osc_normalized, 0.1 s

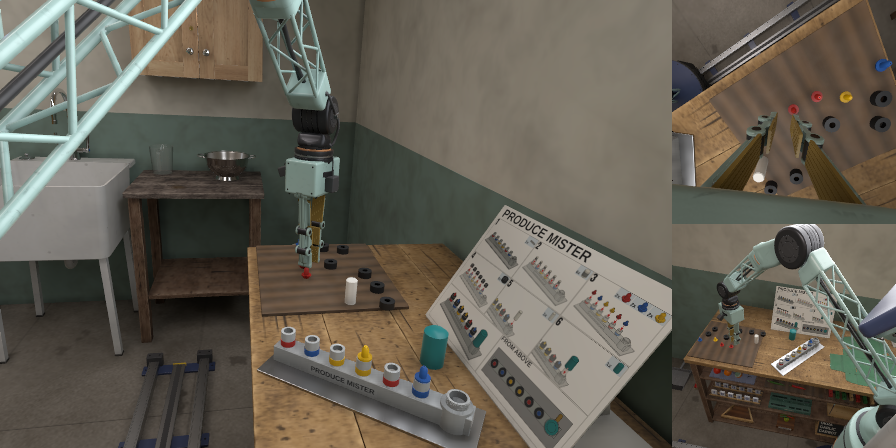R 822 353 944, -2 -2 -100, 96 27 -2, 28. Base. Camera 114 -346 1374, 71 62 -33, 67 -74 6

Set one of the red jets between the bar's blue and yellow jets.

[0.014, 0.031, -0.013, 0.000, 0.000, 0.000, 0.69, 0.000, 0.000, 0.000]
